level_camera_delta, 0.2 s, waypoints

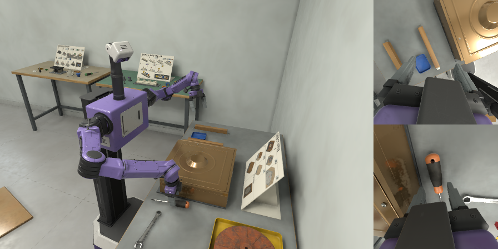R -34 901 890, 10 99 14, -21 16 -96, 55. L 107 665 1481, 24 93 -28, -76 0 -65, 94. Base. Camera 941, 2 47 88, 100 -3 0

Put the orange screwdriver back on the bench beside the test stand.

R500455500500500500500 L500500500500500500501 B500500500
